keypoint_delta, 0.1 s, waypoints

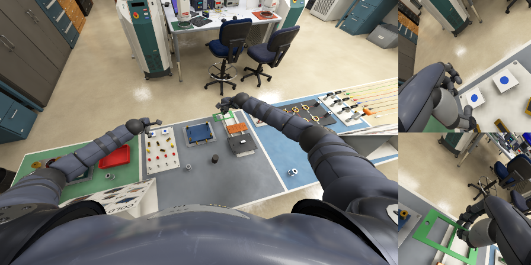R 153 635 537, 0 100 1, -25 -1 97, 2, tips 15 38 124, 24 55 125, 6 55 125, -9 40 58, -21 40 52. L -292 674 424, 0 100 0, 26 0 -97, 30, tips 16 -16 107, 16 -78 108, 6 -44 74, -10 -40 66, -21 -39 60. Base. Head 0 59. Camera 735, 0 85 52, 100 0 0

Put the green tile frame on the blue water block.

R440499470499501503502501494t502517494i498492497m499492497r499501499l501500500 L500500500501500496498500505t500500500i500500500m500500501r500500501l500501500 B500500500 E499498
